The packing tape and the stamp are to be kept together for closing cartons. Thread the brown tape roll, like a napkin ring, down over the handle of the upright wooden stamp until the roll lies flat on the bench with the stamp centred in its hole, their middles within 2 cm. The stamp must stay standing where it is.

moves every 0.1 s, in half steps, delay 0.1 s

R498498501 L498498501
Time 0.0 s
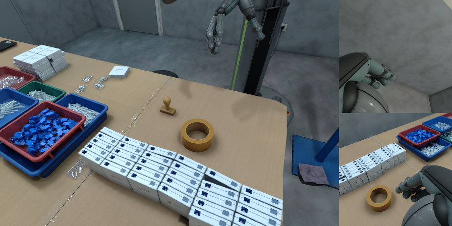C544 R546560387522583449403516483114t518487647i525624648m505625649r485625645l467623622e494533467 L825558425460535415410469530114t518513647i525376648m505376649r485375645l467377622e803528562

Rt500498500i500503499m500501500
Rt500490496i500512494m500507496r500503498l500501499
Rt499481490i500517490m500517489r500512493l499507496
R499500503t500476483i500523482m500524482r500522485l498516488
Rt501480483i500520481m500522482r500523483l498521483
Rt500488489m500512489r500513488l498518482
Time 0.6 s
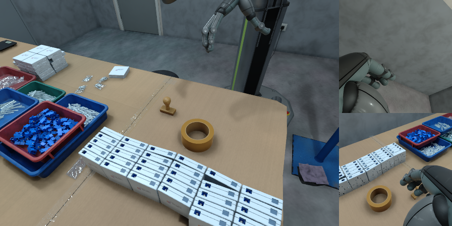C544 R546560387522583449403516483114t518464633i525646634m505646634r485643633l466633615e494533467 L825558425460535415410469530114t518513647i525376648m505376649r485375645l467377622e803528562

Rt500495495m500505495r500507493
Rr500505495 L499498503
Rt500500499i500499500m500500501r500501499
R491508494501500502500t500504502i500496504m500496504r500495505l501495505
R480520479502502503500t500507506i500492507m500492507r500491509l502494506
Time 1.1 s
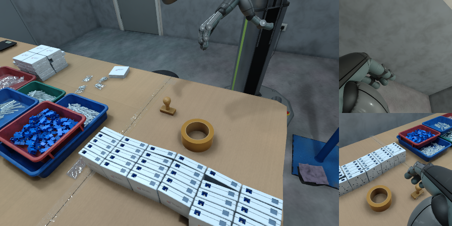C544 R546560387522583449403516483114t518457625i525654626m505654627r485653623l465644605e494534467 L826558425460535415410469530114t518513647i525376648m505376649r485375645l467377622e803528562

R464540461506504506500t500510510i500490510m500490509r500490510l501494506
R452556445508506509500t500511509i500489509m500489509r500489509l500497503
R440570433509508511500t500511507i500492506m500495504r500494504
R435578427510510513500i500495504m500495504r500496503
R433580424508510514500t500502502i500501500m500499500
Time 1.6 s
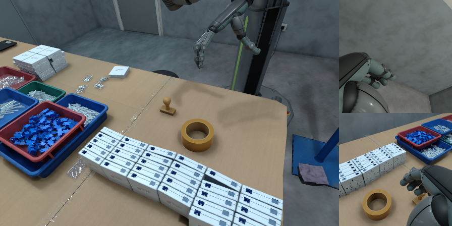C544 R537571377516587453401511487114t518472638i525639638m505641638r485639636l467635614e498540466 L826558425460535415410469530114t518513647i525376648m505376649r485375645l467377622e803528562

R430582423509510515500t500501500i500496501m500496501r500499501
R430582423509510515500t500494497i500498502m500498502
R431584425509510515500t500498499
R436584426509510515500t500503501i500501499m500501499
R444584431508508514500t500514505i500496500m500498499
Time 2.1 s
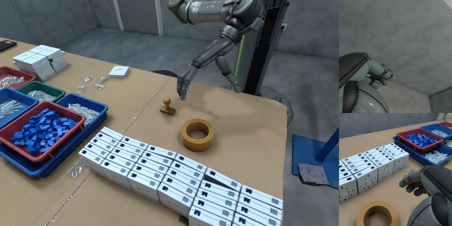C544 R522590360504592460400502494114t518472638i525637641m505638641r485638637l467635614e509551461 L826558425460535415410469530114t518513647i525376648m505376649r485375645l467377622e803528562

R456576440505508511500t500501500i500499500m500500501
R467564454504506510500t500497499m500500501
R481542472
R492520486i500501500
hold
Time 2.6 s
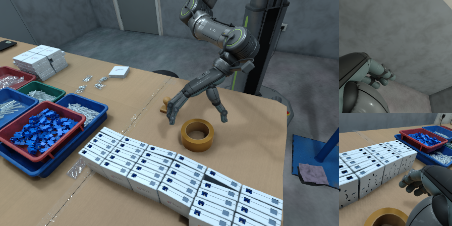C544 R513605349496593465400496498114t518475639i525636640m505637641r485638637l467635614e520559452 L826558425460535415410469530114t518513647i525376648m505376649r485375645l467377622e803528562

hold
hold
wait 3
R497498502
hold
hold
